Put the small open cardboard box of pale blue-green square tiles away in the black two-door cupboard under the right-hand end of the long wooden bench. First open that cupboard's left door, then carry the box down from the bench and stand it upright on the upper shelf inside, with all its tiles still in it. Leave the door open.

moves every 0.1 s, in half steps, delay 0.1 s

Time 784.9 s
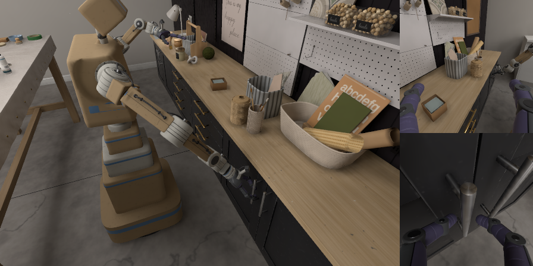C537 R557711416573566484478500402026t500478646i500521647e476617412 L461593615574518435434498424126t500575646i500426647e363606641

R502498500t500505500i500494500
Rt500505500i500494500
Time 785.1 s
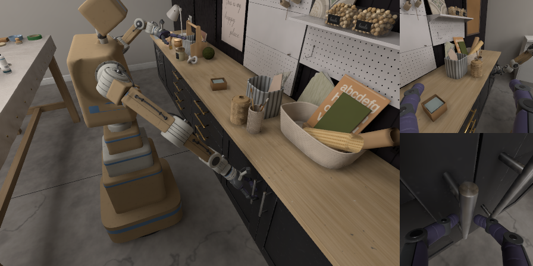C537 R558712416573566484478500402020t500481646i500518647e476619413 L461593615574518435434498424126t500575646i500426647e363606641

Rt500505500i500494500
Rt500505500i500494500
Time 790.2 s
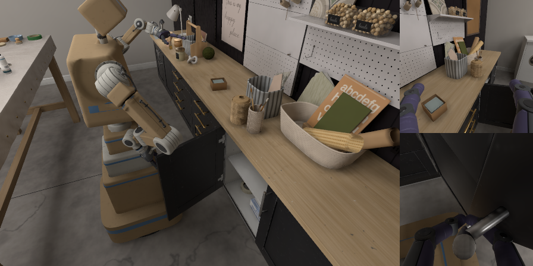C537 R445711462553585502504500400000t500492645i500505646e464638425 L460593615574518435434498425126t500575646i500426647e363606641

hold
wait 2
Rt500500499i500499499 L516506499503492495500t500489500i500511500
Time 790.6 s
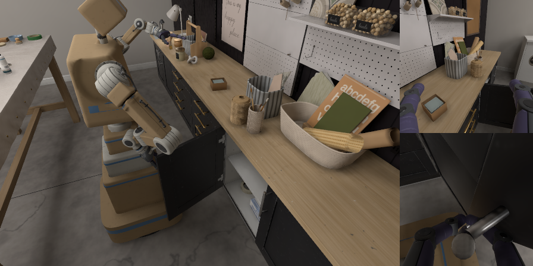C537 R445712461553585502504500400000t500492645i500505646e464638425 L460593615574518435434498425126t500575646i500426647e363606641

R500496498t500492500i500509500 L536516501506482489500t500491503i500513504
Rt500483501i500519501 L556526504508472483500t500498500i500503500
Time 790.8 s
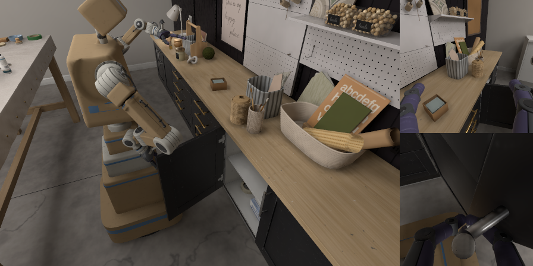C537 R445712461553585502504500400000t500491645i500505646e464638425 L462593616576517437436499423126t500572646i500429647e363607641

Rt500482501i500521501 L572536507508464479500t500499499i500502499
Rt500489500 L580542508508460479500t500500498i500499498
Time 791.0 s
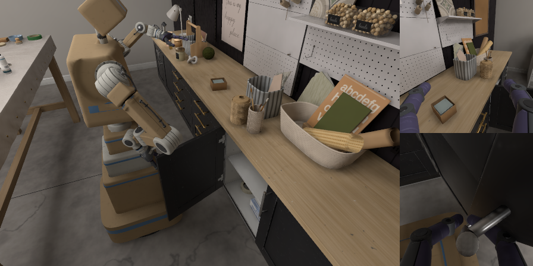C537 R445711461553585502504500400012t500484646i500512646e464637425 L468596617582514445444505417115t500567648i500436649e365612639

Ri500507500 L580546508506458483500t500498499i500501499
L580550510501454486500t500493502i500511502
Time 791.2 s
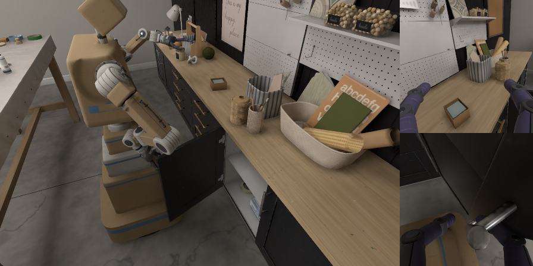C537 R445711461553585502504500400034t500474646i500524647e464637425 L477601618590509457456512411114t500566646i500436647e367620635

L579552512498452489500t500479503i500531502
Ri500499500 L574554516495452497500t500494501i500508501
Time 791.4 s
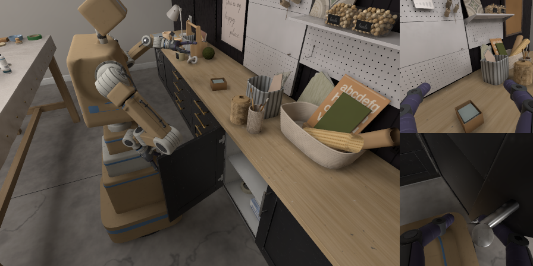C537 R445711461553585502504500400037t500473646i500526647e464637425 L489608620597503476476514404105t500562647i500441648e374632626

R496498499t500501501 L574558517493452505500t500506498i500490498
R488492500 L570560519489454514500
